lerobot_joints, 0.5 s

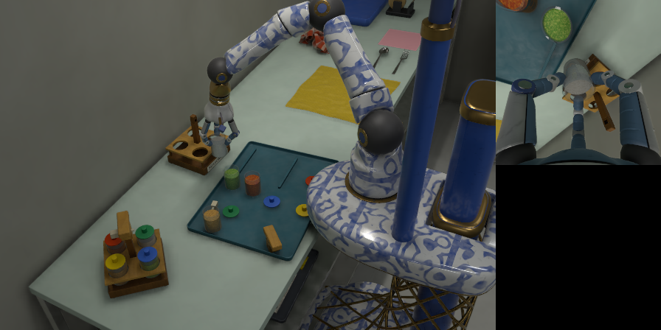R joints -140 -44 -124 103 -51 50 31, 563 -1 962, 16 -1 -99, 98 13 16, 43, tips 0 -30 146, 26 15 146, -25 14 146. Torso joints 576. Base. Camera -220 1063 1927, 42 -65 -63, -87 -49 -7
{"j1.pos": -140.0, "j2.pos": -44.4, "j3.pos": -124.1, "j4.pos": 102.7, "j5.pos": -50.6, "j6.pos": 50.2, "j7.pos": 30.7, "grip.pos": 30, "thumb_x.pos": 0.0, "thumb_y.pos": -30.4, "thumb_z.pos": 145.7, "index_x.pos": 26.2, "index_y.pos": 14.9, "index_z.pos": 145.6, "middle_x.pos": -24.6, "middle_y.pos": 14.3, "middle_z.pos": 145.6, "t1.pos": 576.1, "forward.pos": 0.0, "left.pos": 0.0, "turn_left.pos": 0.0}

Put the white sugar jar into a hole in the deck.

{"j1.pos": -155.9, "j2.pos": -63.6, "j3.pos": -119.2, "j4.pos": 66.1, "j5.pos": -60.7, "j6.pos": 71.6, "j7.pos": 42.9, "grip.pos": 20, "thumb_x.pos": 0.0, "thumb_y.pos": -10.0, "thumb_z.pos": 137.1, "index_x.pos": -0.4, "index_y.pos": 0.0, "index_z.pos": 132.0, "middle_x.pos": 1.4, "middle_y.pos": -0.8, "middle_z.pos": 131.7, "t1.pos": 576.2, "forward.pos": 0.0, "left.pos": 0.0, "turn_left.pos": 0.0}
